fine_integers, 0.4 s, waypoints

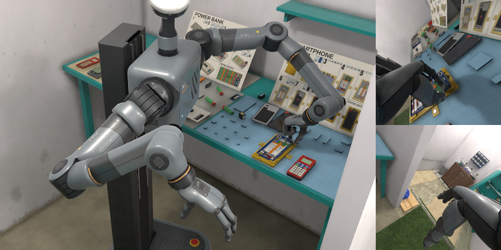R 352 -495 253, 0 0 -100, 100 0 0, 96, tips 17 -13 122, 29 106 123, 6 107 125, -18 107 121. L 505 211 50, 1 0 -100, 91 -42 1, 8, tips 16 -29 123, 25 -63 125, 6 -45 63, -13 -42 57. Base. Camera 519 -1188 1026, -25 78 -57, 95 32 2
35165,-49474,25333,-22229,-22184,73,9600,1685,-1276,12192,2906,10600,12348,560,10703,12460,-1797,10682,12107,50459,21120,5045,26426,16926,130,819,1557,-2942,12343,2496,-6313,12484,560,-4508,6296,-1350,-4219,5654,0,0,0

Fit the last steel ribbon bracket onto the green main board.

35152,-49409,25234,-22231,-22198,47,9600,1682,-1267,12195,2905,10593,12351,560,10697,12462,-1797,10676,12109,46981,20169,4645,24243,19955,-31,0,1761,-4276,11966,2408,-5052,12044,560,-4511,6286,-1328,-4141,5708,-4,0,1
